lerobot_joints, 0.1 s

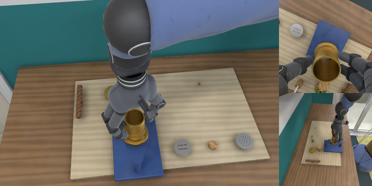R joints 122 23 -115 106 -71 24 82, 740 -53 950, 0 -1 -100, 3 100 -1, 56, tips 0 -40 177, 15 39 178, -15 38 177. Torso joints 546. Camera 424 88 1551, 53 -26 -81, -46 -89 -1
{"j1.pos": 122.0, "j2.pos": 22.8, "j3.pos": -115.0, "j4.pos": 106.0, "j5.pos": -71.5, "j6.pos": 24.3, "j7.pos": 82.3, "grip.pos": 37, "thumb_x.pos": 0.0, "thumb_y.pos": -40.0, "thumb_z.pos": 176.8, "index_x.pos": 15.2, "index_y.pos": 38.6, "index_z.pos": 178.0, "middle_x.pos": -15.2, "middle_y.pos": 37.6, "middle_z.pos": 177.5, "t1.pos": 546.5}

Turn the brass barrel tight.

{"j1.pos": 123.8, "j2.pos": 22.0, "j3.pos": -117.7, "j4.pos": 106.2, "j5.pos": -68.8, "j6.pos": 25.1, "j7.pos": 57.4, "grip.pos": 37, "thumb_x.pos": 0.0, "thumb_y.pos": -40.3, "thumb_z.pos": 176.9, "index_x.pos": 15.2, "index_y.pos": 39.0, "index_z.pos": 178.0, "middle_x.pos": -15.2, "middle_y.pos": 38.6, "middle_z.pos": 178.5, "t1.pos": 546.9}
